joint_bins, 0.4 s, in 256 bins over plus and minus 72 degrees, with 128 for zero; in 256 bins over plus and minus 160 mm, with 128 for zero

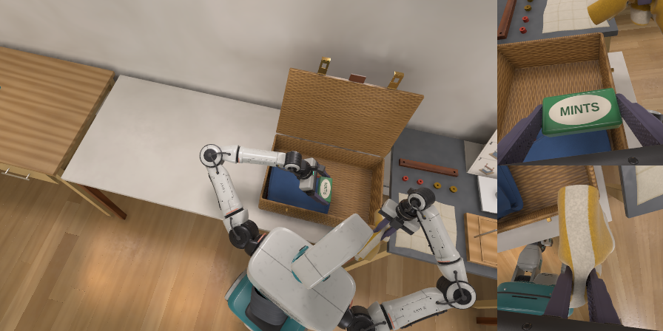R joints 114 35 -84 92 -53 115 69, 371 -162 265, -28 1 -96, -3 -100 0, 20. L joints 126 61 -106 124 -65 53 -2, 423 94 229, 29 -59 -75, -90 -44 0, 109. Torso joints 257. Base. Camera -169 93 1412, 36 25 -90, 61 -79 3

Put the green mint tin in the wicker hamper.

128 128 128 128 128 128 128 36 128 128 128 128 128 128 128 208 128 128 128 149
